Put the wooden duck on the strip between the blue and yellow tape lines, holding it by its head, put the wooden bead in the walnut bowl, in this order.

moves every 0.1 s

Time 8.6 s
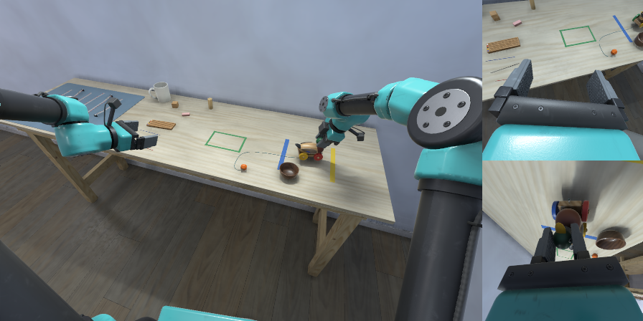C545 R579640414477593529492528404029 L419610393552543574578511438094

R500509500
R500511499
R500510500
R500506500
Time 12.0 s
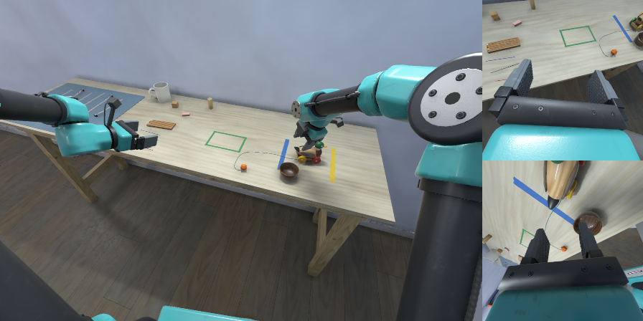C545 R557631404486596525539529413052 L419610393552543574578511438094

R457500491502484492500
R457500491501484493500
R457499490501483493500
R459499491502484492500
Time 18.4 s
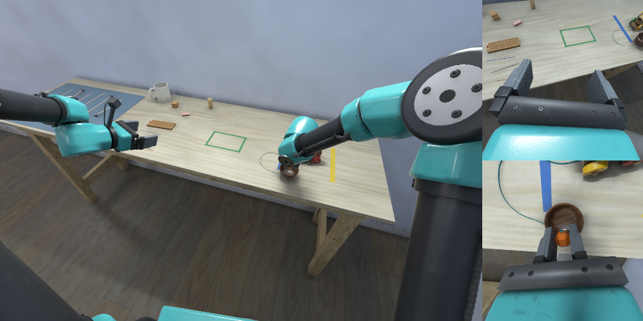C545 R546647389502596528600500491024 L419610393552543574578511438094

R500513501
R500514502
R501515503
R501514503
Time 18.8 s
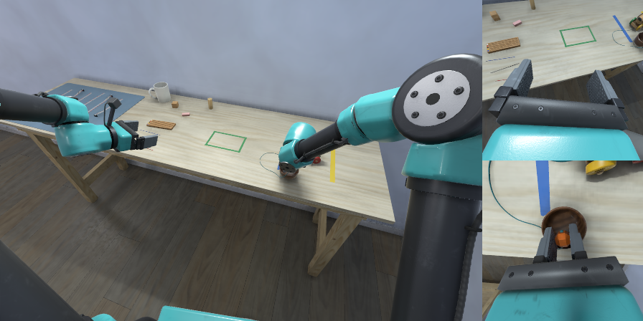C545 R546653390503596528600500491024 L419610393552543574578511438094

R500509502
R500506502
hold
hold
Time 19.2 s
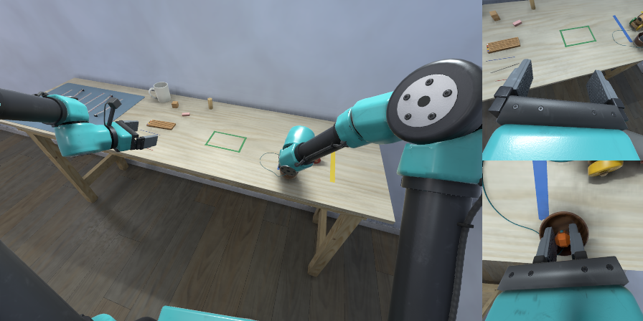C545 R546656391502596528600500491024 L419610393552543574578511438094

R500500500
hold
R500500500500499500510
R500500500500499500504
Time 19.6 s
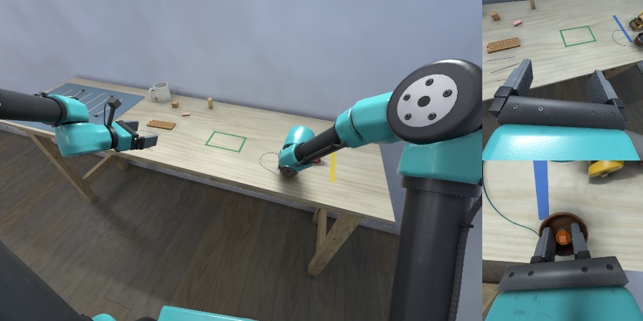C545 R546656391502596528600500492030 L419610393552543574578511438094

R500500500500500500500
hold
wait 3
R500492497
R499481494
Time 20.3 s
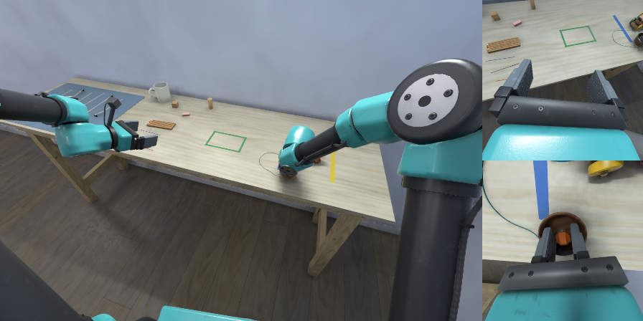C545 R546655390502596528600500492028 L419610392552543574578511438094

R499468491
R499460488
R499455486
R498456487
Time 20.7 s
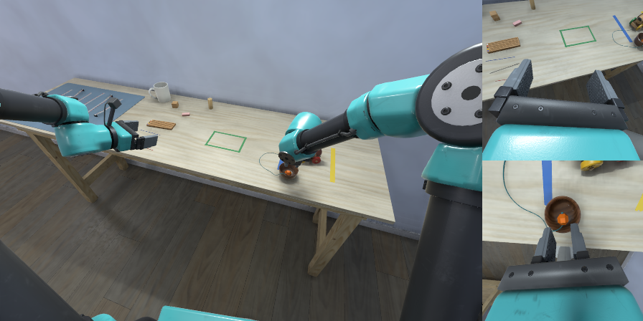C545 R546641386502596528600500492028 L419610393552543574578511438094

R499466490
R499477493
R499488497
R500496499
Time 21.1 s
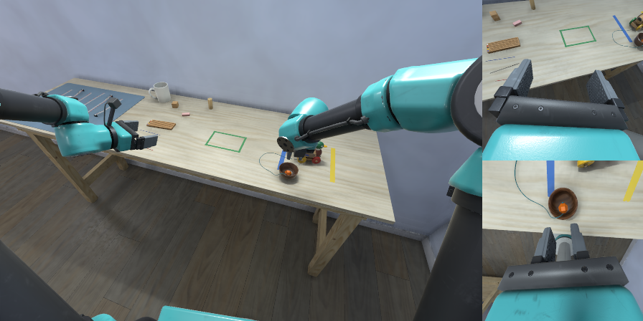C545 R545627382502596528600500492028 L419610393552542574578511438094

hold
hold
R500500501500500500532
hold
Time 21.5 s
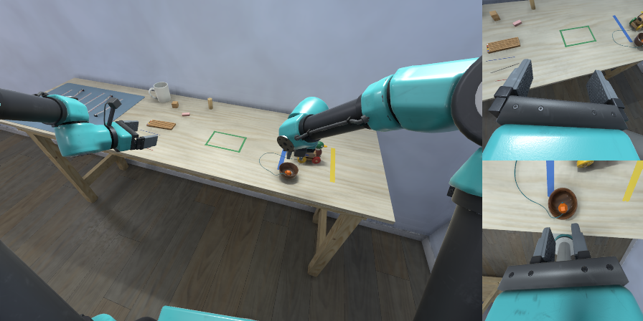C545 R545627382502596528600500492035 L419610393552543574578511438094

hold
hold
hold
hold
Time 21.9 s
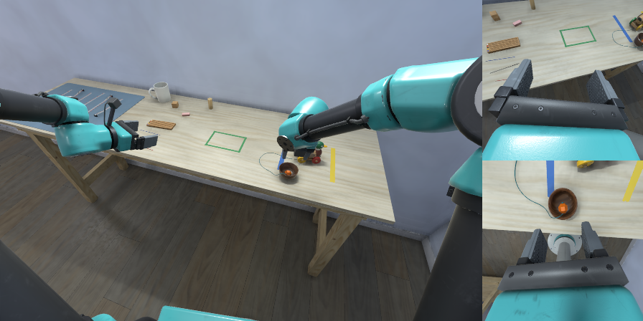C545 R545627382502596528600500492060 L419610393552543574578511438094

hold
hold
hold
hold
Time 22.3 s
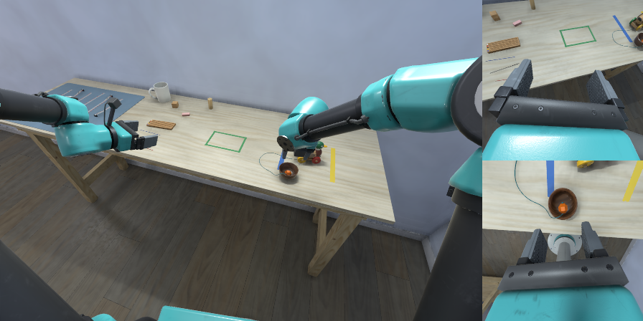C545 R545627382502596528600500492060 L419610393552543574578511438094

hold
hold
hold
hold
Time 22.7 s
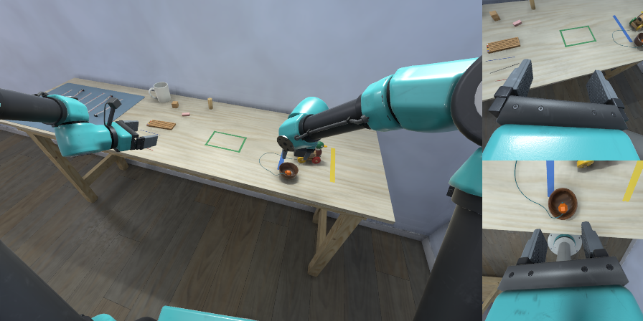C545 R545627382502596528600500492060 L419610393552543574578511438094

done
